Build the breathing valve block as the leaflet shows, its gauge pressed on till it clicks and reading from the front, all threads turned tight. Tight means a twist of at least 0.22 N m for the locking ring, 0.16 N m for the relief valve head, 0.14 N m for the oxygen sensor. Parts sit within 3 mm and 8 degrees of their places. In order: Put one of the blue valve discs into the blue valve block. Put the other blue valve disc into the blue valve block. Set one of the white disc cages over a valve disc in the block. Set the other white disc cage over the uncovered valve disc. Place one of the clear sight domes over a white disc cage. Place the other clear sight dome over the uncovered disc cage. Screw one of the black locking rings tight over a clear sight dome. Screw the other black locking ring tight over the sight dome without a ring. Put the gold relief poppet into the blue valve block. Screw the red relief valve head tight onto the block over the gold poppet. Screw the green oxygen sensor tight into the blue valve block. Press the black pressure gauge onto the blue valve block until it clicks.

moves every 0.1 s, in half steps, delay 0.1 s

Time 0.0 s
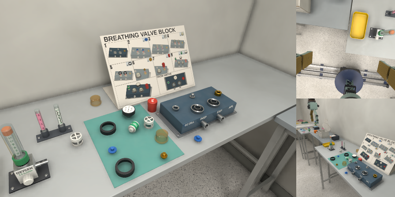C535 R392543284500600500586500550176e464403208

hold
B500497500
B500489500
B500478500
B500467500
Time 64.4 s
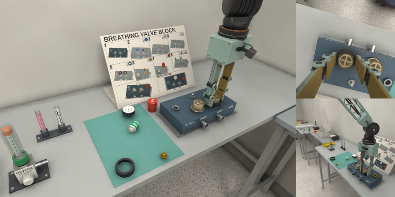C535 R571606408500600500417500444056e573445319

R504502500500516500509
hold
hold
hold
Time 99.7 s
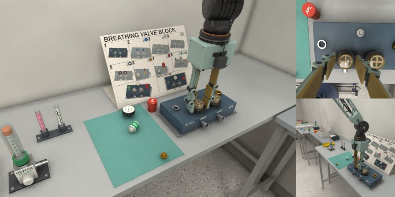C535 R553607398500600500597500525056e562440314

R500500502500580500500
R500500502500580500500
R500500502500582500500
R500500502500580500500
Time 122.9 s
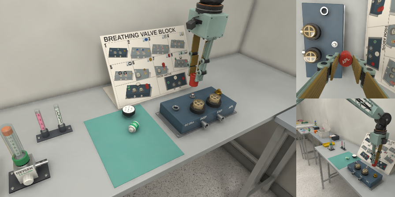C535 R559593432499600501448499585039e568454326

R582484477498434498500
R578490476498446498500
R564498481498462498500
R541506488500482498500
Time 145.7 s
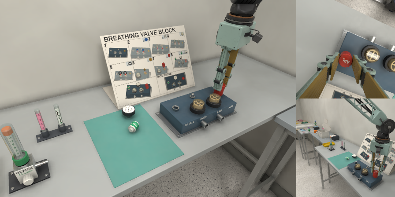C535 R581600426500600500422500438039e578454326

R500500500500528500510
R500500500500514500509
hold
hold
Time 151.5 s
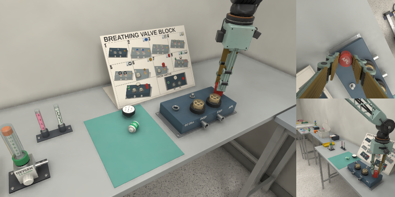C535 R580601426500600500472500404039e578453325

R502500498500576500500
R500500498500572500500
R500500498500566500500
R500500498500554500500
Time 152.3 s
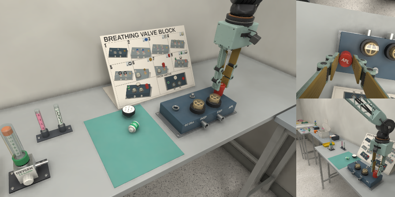C535 R581601426500600500413500451040e578454326

hold
hold
R500500500500502500511
hold
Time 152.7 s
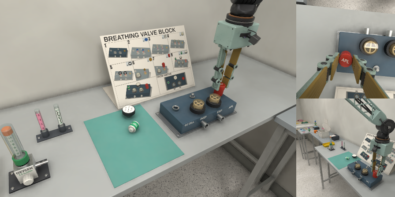C535 R581601426500600500411500454039e578453325

hold
hold
hold
hold
R500488500
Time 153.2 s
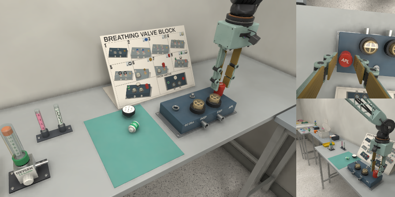C535 R581601426500600500411500454051e578453326

R498472498
R483454492498498500500
R464448486496492502500
R444466480491470507500
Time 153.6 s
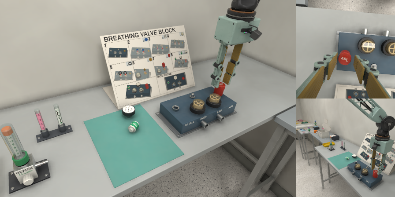C535 R578593425500600500412500453051e576449322

R433490475485446512500
R429508473482434518500
R426510469482434522500
R426512469484434524500
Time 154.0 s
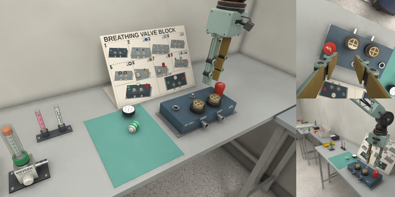C535 R564591419493599489437487423051e572453325

R427514471487434526500
R429514471487434530500
R427514471487436531500
R427514471490438535500
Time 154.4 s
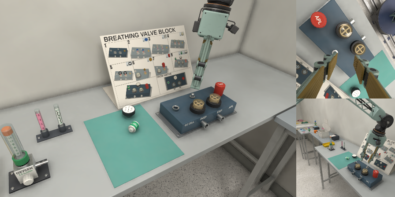C535 R548593413484595475485472405051e567460330

R426514469492440537500
R429514471492440539500
R427514471494442541500
R427514471497444545500
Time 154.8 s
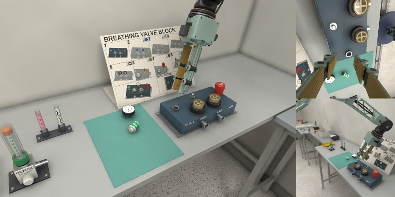C535 R532596407476589461536471412051e562470336

R428512469497444547500
R429514471499446548500
R427516471499448548500
R428518469501452548500
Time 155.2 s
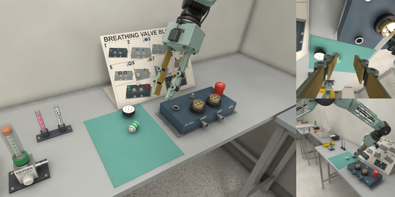C535 R516598401467579448576490436051e556480340

R429528473501460546500
R443546474499476530500
R460562478
R476552478
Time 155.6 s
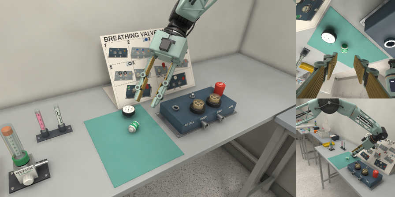C535 R502606395463571440590511457051e550490344

R488530483
R495512490
hold
hold
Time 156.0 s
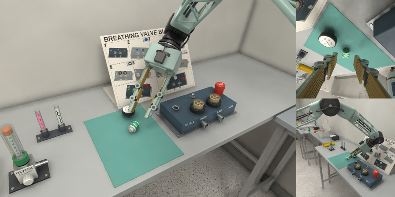C535 R500612392462570440589512457051e549490344

hold
R495508492
R490518485500498500500
R483530476
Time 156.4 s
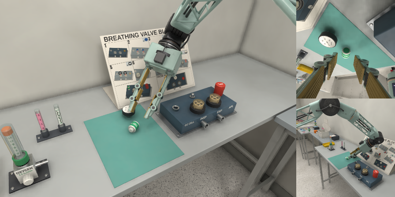C535 R499613391461570440589512457051e549490344

R481538472
R485530473
R490518485
R497506494
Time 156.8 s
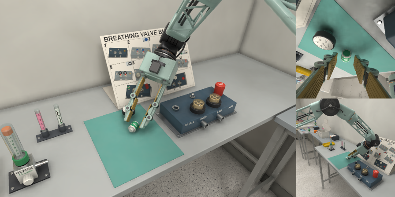C535 R495619386462570439590512457051e546490344

hold
R500500500
R500500500500500500471
hold
hold
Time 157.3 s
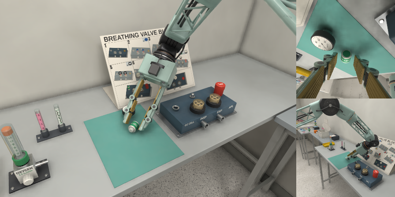C535 R495620385462570440590512457051e546490343

hold
hold
hold
hold
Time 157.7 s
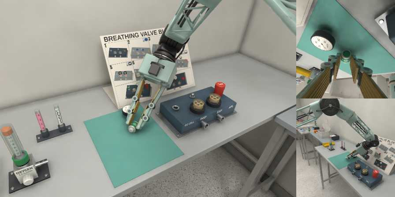C535 R495620385462570440590512457028e546490343

hold
R500500500500500500490
hold
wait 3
R500488500
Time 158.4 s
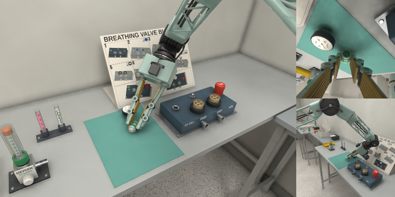C535 R495620385462570440590512457028e546490343

R502472500
R517448504
R531434509502496504500
R535444510516484520500
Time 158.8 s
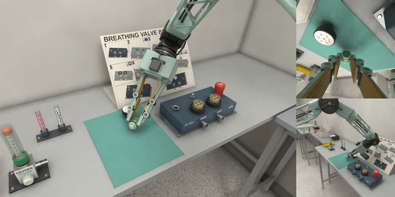C535 R497612386462571440590513458028e548483341

R531468511530470539500
R533482511539462546500
R535486512541462544500
R535486510542462540500
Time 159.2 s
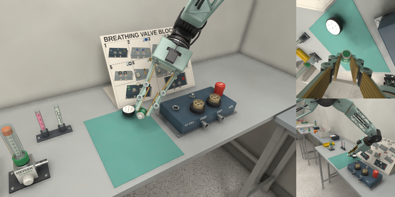C535 R505605388454572448588545485028e557474338

R533488513544462538500
R535490510546462535500
R535492512548462535500
R535490510548462533500
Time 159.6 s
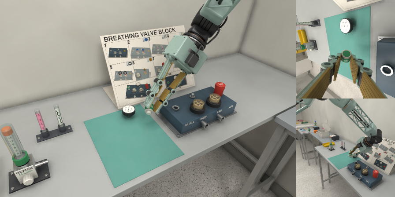C535 R512603391446574458569566528028e566466334

R535492510549464531500
R535492510549464529500
R533492511551464525500
R533492513551464523500
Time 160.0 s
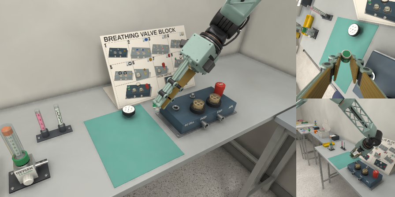C535 R520601393439573471540561568028e574459330

R533492511550464521500
R533494511550464521500
R533494511552464519500
R535494512552466517500
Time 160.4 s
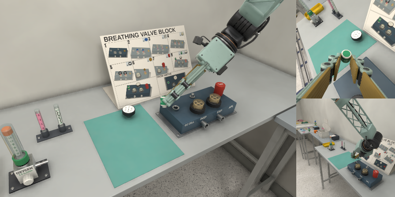C535 R527600395433572482509533594028e581455327

R539496512548470513500
R540500514537478508500
R531508509521488504500
R519514506
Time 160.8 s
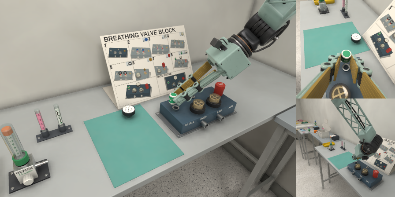C535 R536599398430571491489501599028e588454325

R508512503
hold
hold
R500500500
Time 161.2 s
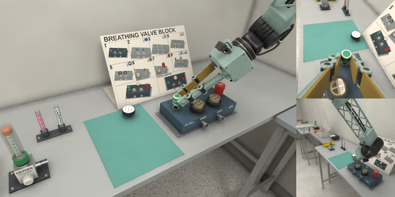C535 R537601399430571491488500599028e588455326

R502510500
R504518500
R502520502500500502500
R502516500
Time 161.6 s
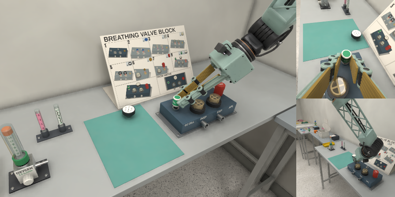C535 R538604398430571491488500599028e589457327

R500508500
hold
hold
R500502500500500498513
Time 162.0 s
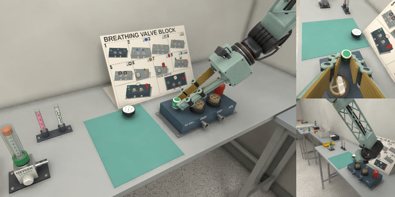C535 R538605399429570491488500599028e589458328

hold
hold
hold
hold
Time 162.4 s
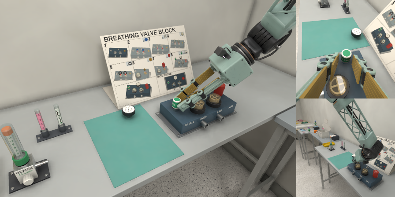C535 R538606399430571491488500599041e589457328

hold
R500498500502494496500
R498498500503482490500
R494496503504470481500
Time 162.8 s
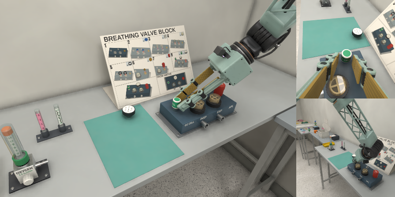C535 R538605399433573488482499598041e587457328

R492496505507458473500
R488496503511450467500
R488496503517448466500
R488496501519448468500
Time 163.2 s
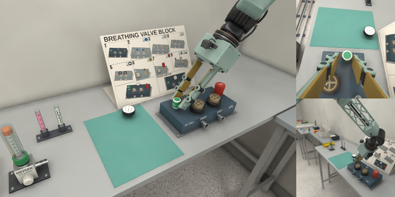C535 R536604399456586475450499586041e574457328

R490494499523448469500
R490498497525448471500
R491496495527450473500
R491496495530448475500
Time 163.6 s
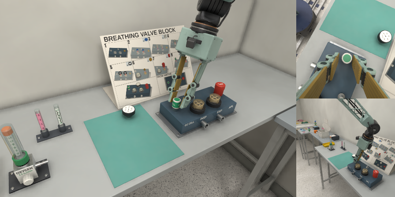C535 R534604399483597480421499561041e560451322

R491496493532448479500
R493496495528454483500
R497498494523466488500
R498498496515480492481
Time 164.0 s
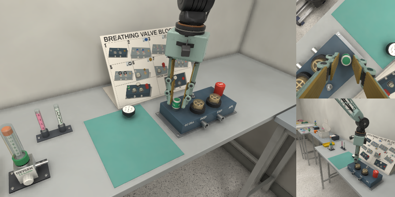C535 R533603398499600497405500532041e551441313

R500498498506492497500
hold
R500502500
hold
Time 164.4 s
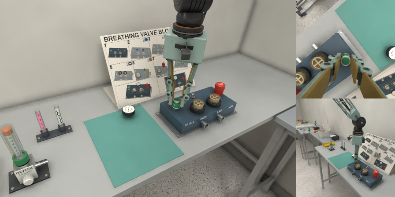C535 R532603398500600500404500528028e551440312

hold
hold
R502500500500500500490
hold
hold
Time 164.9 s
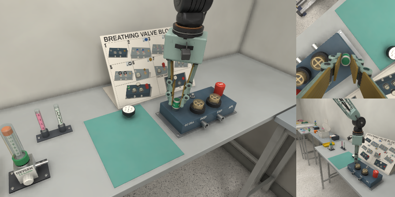C535 R532603398500600500404500528027e551440311

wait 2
R502502500500536500500
R502502500500570500500
R502502500500582500500
R502502500500582500500
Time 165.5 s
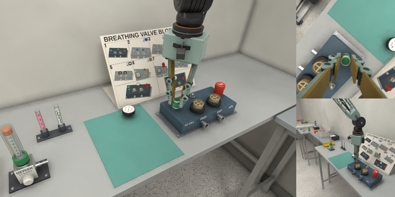C535 R532603398500600500418500558027e550440311

R502502500500582500500
R502502500500582500500
R502502500500582500500
R502502500500584500500
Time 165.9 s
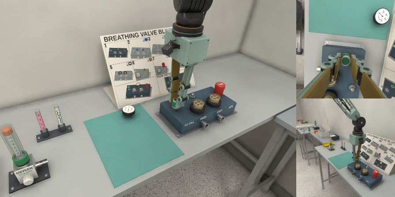C535 R532603398500600500466500594027e550440312

R502502500500584500500
R502502500500582500500
R502502500500582500500
R502502500500584500500
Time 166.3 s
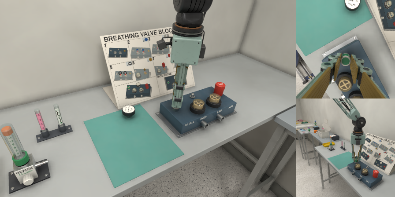C535 R532603398500600500528500596027e550440312

R502502500500584500500
R502502500500582500500
R502502500500582500500
R502502498500582500500
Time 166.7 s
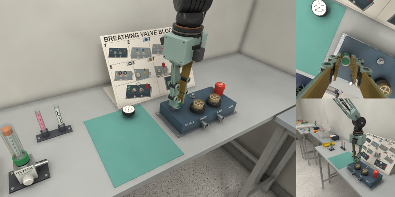C535 R532603398500600500579500562027e550440312

R502502498500582500500
R502502498500584500500
R502502500500584500500
R502502500500582500500
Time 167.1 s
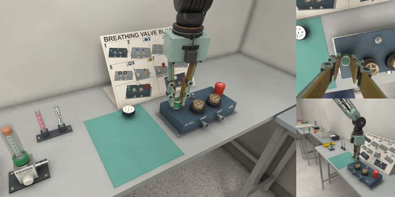C535 R532603398500600500600500505027e551440312

R502502498500582500500
R502502498500582500500
R502502498500584500500
R502502500500584500500
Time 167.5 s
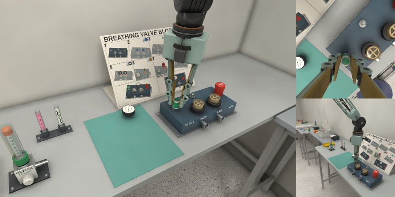C535 R532603398500600500584500446027e551440312

R502502500500582500500
R502502500500582500500
R502502500500582500500
R502502500500584500500
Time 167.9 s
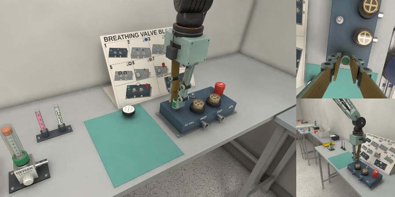C535 R532603398500600500537500407027e551440312

R502502500500584500500
R502502500500582500500
R502502500500582500500
R502502500500584500500
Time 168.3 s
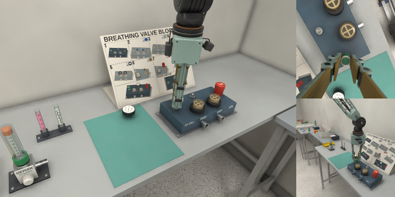C535 R532603398500600500476500403027e551440312

R502502500500576500500
R502502500500564500500
R502502500500548500500
R502502500500530500510
